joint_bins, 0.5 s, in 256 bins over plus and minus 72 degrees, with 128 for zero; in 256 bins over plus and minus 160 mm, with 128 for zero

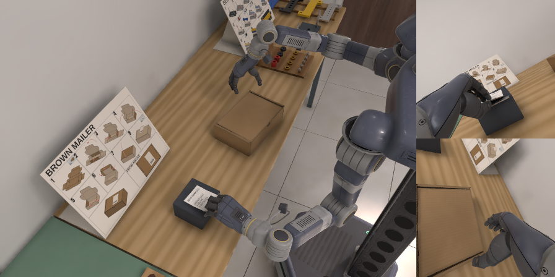R joints 19 77 -65 68 68 -86 -1, 579 -69 144, -19 -18 -97, 70 67 -26, 80, tips 15 -1 125, 21 94 125, 4 94 126, -12 95 121, -26 92 108. L joints 78 0 -6 106 81 -79 -65, 387 425 98, 72 -14 -68, -69 -6 -72, 0, tips 15 -39 123, 20 -52 124, 4 -57 124, -12 -58 121, -27 -54 109. Torso joints 513. Base. Camera 45 921 1063, 40 -54 -74, -81 -58 -2

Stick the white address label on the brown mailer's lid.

128 128 128 128 128 128 128 213 128 128 128 128 128 128 128 128 128 128 128 128 128 128 128 126 156 113 156 100 114 193 1 128 129 129 128 127 129 128 127 128 128 127 128 128 129 128 128 128 128 128
